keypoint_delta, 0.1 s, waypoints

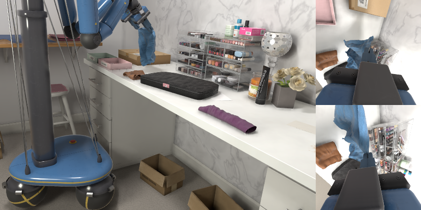R -38 111 1637, 57 74 36, 63 -67 39, 3. L -123 112 1776, 58 74 35, 63 -67 38, 2. Base. Camera 1126, 2 32 95, 100 -6 0

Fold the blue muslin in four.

R493519484504500498508493501 L497516487497502500490507496 B500499500
